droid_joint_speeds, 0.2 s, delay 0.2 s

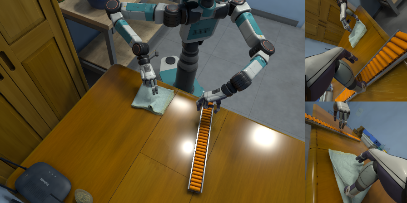R joints 102 123 -109 143 45 -31 38, 367 -394 805, 30 1 -96, 95 3 30, 90, tips 15 -5 122, 24 100 120, 6 100 123, -8 32 79, -18 32 71. L joints 87 6 -71 67 96 -65 -72, 603 -172 835, 33 -20 -92, 49 87 -2, 70, tips 15 -5 122, 24 -90 123, 6 -90 123, -9 -31 78, -18 -32 70. Torso joints 239. Camera 1126 -614 1791, -55 16 -82, 27 96 0

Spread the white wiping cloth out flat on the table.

[0.08, -0.23, 0.12, -0.17, 0.33, -0.21, -0.16, 0.37, 0.000, 0.030, 0.000, 0.000, -0.032, 0.002, 0.000, -0.038, 0.000, 0.000, 0.000, 0.000, 0.000, 0.000, 0.000, 0.10, -0.26, -0.11, -0.31, 0.07, 0.08, 0.64, 0.54, 0.000, -0.012, 0.000, 0.000, 0.022, 0.001, 0.000, 0.017, 0.000, 0.000, 0.000, 0.000, 0.000, 0.000, 0.000, 0.000]
